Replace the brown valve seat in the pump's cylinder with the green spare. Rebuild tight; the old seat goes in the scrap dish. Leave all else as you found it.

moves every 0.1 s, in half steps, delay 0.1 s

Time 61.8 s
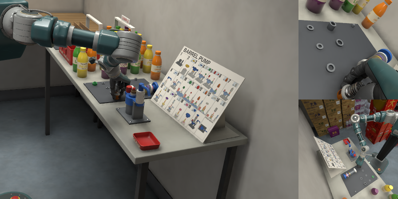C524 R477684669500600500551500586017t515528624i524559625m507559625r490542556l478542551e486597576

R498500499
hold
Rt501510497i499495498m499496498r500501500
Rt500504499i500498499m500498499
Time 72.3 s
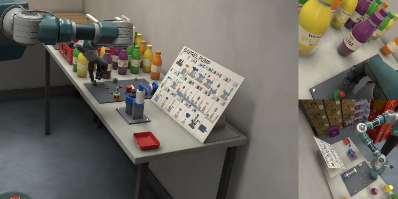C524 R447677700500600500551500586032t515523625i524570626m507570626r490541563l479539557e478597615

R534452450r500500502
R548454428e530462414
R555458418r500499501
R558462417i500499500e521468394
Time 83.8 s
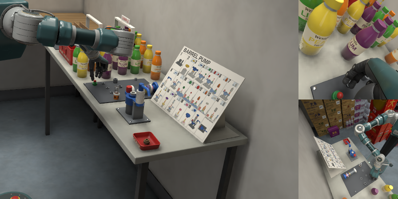C524 R447676701500600500540501592033t515523625i524571625m506570625r490540566l479539560e480604610

R496538498501498498500
R496542500t500498500
R497532501
R496516500
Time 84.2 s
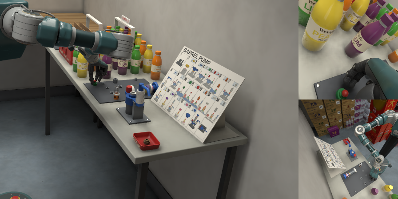C524 R447682701500600500539500592038t515520624i524573625m506573625r490540566l479539560e479608610

hold
R498500499
hold
hold
hold
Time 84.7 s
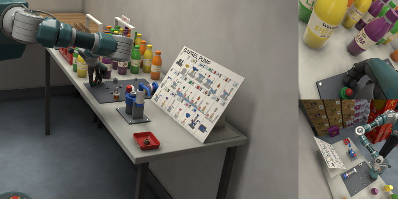C524 R447684701500600500539500592038t515520624i524573625m506573625r490540566l479539560e478610610

R497498501500502500500t500506500i500496500m500495500
hold
Rt500505500i500496500m500495500
R498498499t500504500i500496500m500495500
Rt500504500i500496500m500495500
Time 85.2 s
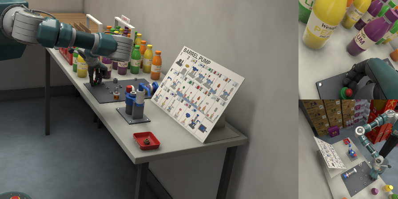C524 R447684701500600500540500592028t515526624i524570625m506568625r490540566l479539560e478610610

Rt500504500i500496500m500495500
Rt500504500i500496500m500495500
Rt500499500i500496500m500499500
Ri500496501m500501500
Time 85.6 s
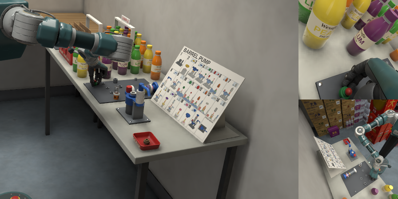C524 R447684701500600500540500592020t515529625i524565625m506563626r490540566l479539560e478610610

R497498501i500495500
R498488499t500504499i499500499m500498499
R501474494t501510498i499499499m500495499r500500499l500500499
R514460478t501512498i499498499r500500497l501500497e515472474
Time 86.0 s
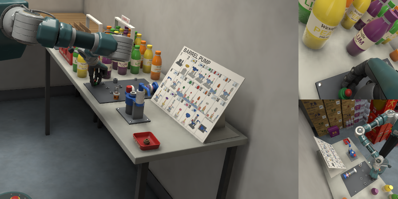C524 R447683701500600500540500592020t515527625i524562626m506563625r490540566l479539560e479609610

R525452459500502500500t501509498m500496499e524462454
R539448441t500507498i499495499m500495498r500500497l501501497e526458435
R546448431500504500500r500500497l500500498
R551450427500504500500r500500497l500500498
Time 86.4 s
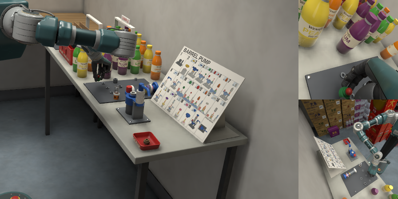C524 R452673693500600500541500591018t515530624i524563626m507563626r490540563l479539556e483602601

R552454425500504500500t500509498r500500497l500500498
R552456423499504502500t500508498i500497499r500500497l500501498e509466403
R552458423497506501500l500501498e502466407
R554460424498506499500t501509498i500496499r500501498l500501498e496472402
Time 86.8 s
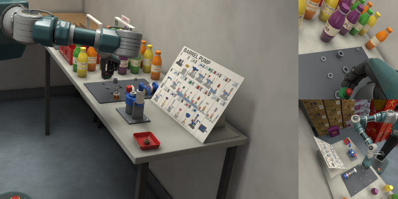C524 R464664677500600501543500590018t515530624i523562626m507562625r490540559l479540554e486595580

R553464422500506500500t501508498e490476401
R554466420500504500500
R554468420498504499500r499501499l500501499
R556470421500504500500
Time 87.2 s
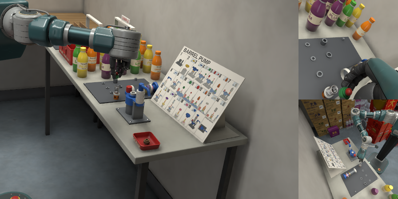C524 R476656661500600500547500588018t515530624i524562626m507562625r491541558l478541552e484590559

R556478421500504500500
R555488418500504500500
R552498423498504499500
R539514441
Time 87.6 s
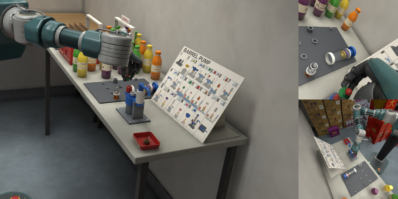C524 R489651643500600501550499587018t515530624i524562626m507562625r490542557l478542551e477589539

R525530464500502500500
R511534483
R501526494
R496514498498500499500
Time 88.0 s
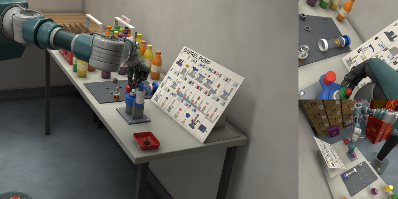C524 R496656634500600501551500586018t515530624i524562626m507562625r490542557l478542551e473591532

hold
R497498501
hold
hold
hold
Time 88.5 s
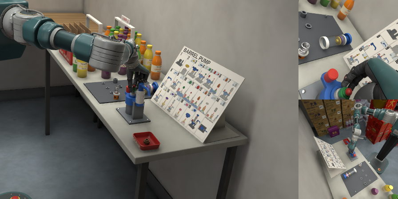C524 R496658634500600500551500586018t515530624i524562626m507562625r490542557l478542551e473591533

R497500501
R497504501
R497508501
R497510501
R497508501
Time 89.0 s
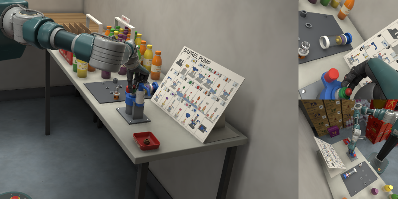C524 R496659634500600500551500586018t515530624i524562626m507562625r490542557l478542551e473591533

R497506501
hold
R498502499
R498502499
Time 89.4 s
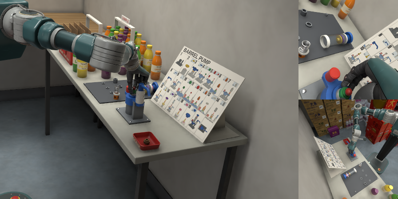C524 R496661635500600500551500586018t515530624i524562626m507562625r490542557l478542551e473592533

hold
hold
Rt500504499i500498499m500498499
Rt499500500i500500501m500500501
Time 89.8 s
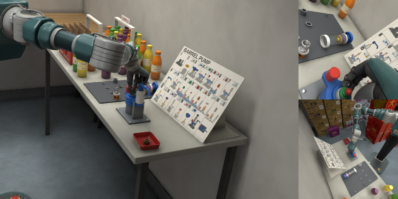C524 R496661634500600500551500586018t515530624i524562626m507562625r490542557l478542551e473592533

Rt500499500i500501500m500501500
R496500500t500499500i500502500m500502500
Rt500498500i500503500m500502500
R497498501t500497500i500503500m500503500
R497486501t500492500i500508500m500509500r500499502l501498502
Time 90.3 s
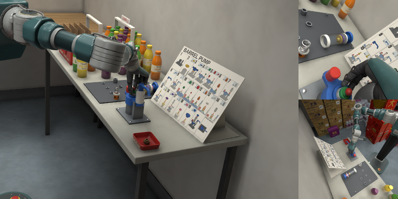C524 R496661634500600500551500586022t515528625i524565626m507564626r490542557l478542551e473592533

R497472501t500489500i500512500m500512500r500499506l501498503
R493458505t500492500l500498506
R488456514
R476468539r500500502l500500504
